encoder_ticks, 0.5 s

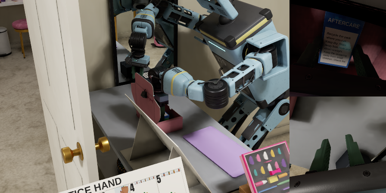R joints 149 15 -124 85 116 -76 6, 559 -114 163, 2 -14 -99, 79 -61 10, 29. L joints 107 26 -83 94 77 -92 75, 525 100 46, 0 0 -100, 13 -99 0, 57. Torso joints 351. Base. Camera 1030 1490 875, -27 -85 -44, -95 32 -3
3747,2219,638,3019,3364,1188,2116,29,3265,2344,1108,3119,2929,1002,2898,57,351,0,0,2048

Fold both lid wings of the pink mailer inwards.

3747,2219,638,3019,3365,1188,2116,29,3268,2344,1110,3121,2931,999,2898,70,351,0,0,2048
